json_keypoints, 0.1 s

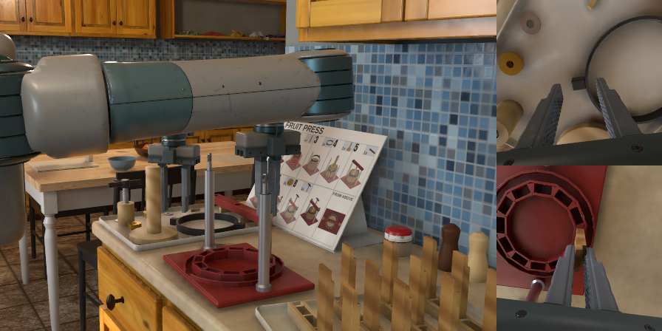R 626 35 131, 0 0 -100, 100 -7 0, 13. L 597 434 53, 0 0 -100, 70 -71 0, 46. Base. Camera -26 -955 443, 51 84 -18, 85 -52 1
{"right": {"points": [626.4, 34.4, 251.1, 609.7, 35.8, 131.1, 642.6, 33.6, 131.0]}, "left": {"points": [596.7, 433.9, 173.3, 620.3, 410.4, 53.3, 573.6, 457.4, 53.2]}, "base": [0.0, 0.0, 0.000]}

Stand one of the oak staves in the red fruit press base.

{"right": {"points": [626.1, 34.4, 247.9, 615.8, 35.5, 127.9, 636.2, 34.1, 127.9]}, "left": {"points": [596.6, 433.5, 173.4, 620.2, 410.1, 53.5, 573.6, 457.1, 53.4]}, "base": [0.1, 0.0, 0.000]}
